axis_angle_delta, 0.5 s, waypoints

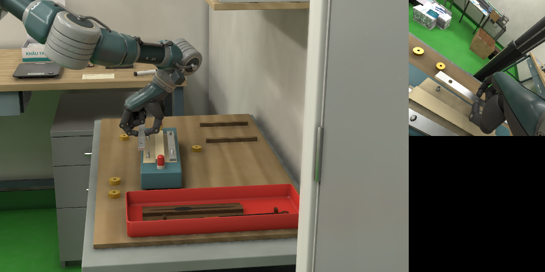R 434 -200 81, 0 0 -100, -100 1 0, 5, tips 18 33 106, 18 60 108, 7 45 62, -10 43 56, -22 42 51. Base. Camera 415 -1785 623, 10 94 -32, 99 -11 0

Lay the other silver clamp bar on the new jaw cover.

position: 1.5 -1.2 -0.6; rotation: -0.79 0.00 -0.62 0.8; gripper: 0.0; thumb: 0.0 0.5 -0.2; index: 0.1 -0.6 -0.3; middle: 0.0 0.0 0.0; ring: 0.0 0.0 0.0; little: 0.1 -0.1 0.0
base: 0.0 0.0 0.0
